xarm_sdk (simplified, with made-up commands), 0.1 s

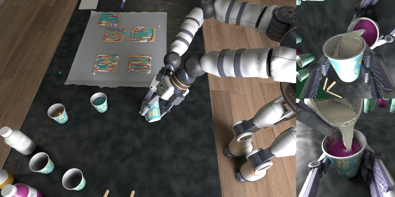R 582 -114 771, 60 72 -36, 77 -64 0, 49. L 584 -78 848, 58 1 -82, -81 -5 -58, 50. Camera 662 281 1466, -11 -55 -83, -97 25 -4
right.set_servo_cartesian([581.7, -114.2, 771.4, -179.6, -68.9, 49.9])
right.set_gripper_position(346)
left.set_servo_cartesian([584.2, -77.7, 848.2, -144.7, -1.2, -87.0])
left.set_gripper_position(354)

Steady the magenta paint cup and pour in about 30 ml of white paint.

right.set_servo_cartesian([581.7, -114.0, 771.6, -179.8, -68.9, 50.0])
right.set_gripper_position(334)
left.set_servo_cartesian([585.2, -77.8, 849.2, -144.4, -0.2, -86.9])
left.set_gripper_position(343)
